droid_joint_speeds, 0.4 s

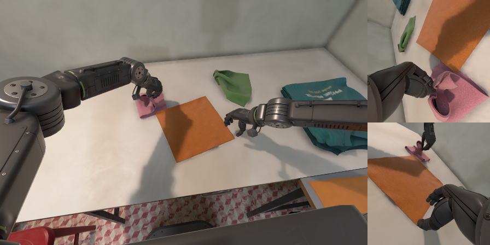R joints 92 72 -125 119 47 -29 48, 446 -249 863, -4 7 -100, 91 42 -1, 44, tips 13 11 105, 18 68 105, 4 68 105, -11 68 102, -23 70 92. L joints 84 11 -111 51 101 -40 -49, 666 46 863, 30 30 -91, -19 95 25, 0, tips 14 -32 106, 19 -45 106, 4 -43 108, -11 -39 102, -23 -40 92. Torso joints 738. Base. Head -9 54. Camera 126 -13 1398, 57 -9 -81, -15 -99 0

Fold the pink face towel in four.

[0.00, 0.00, 0.00, 0.00, 0.00, 0.00, -0.01, 0.45, 0.000, 0.000, 0.000, 0.000, 0.000, 0.000, 0.000, 0.000, 0.000, 0.000, 0.000, 0.000, 0.000, 0.000, 0.000, 0.01, -0.09, -0.07, -0.06, -0.07, -0.03, 0.08, 1.00, 0.000, 0.000, 0.000, 0.000, 0.000, 0.000, 0.000, 0.000, 0.000, 0.000, 0.000, 0.000, 0.000, 0.000, 0.000, 0.000, 0.000, 0.000, 0.000, 0.00, 0.00]
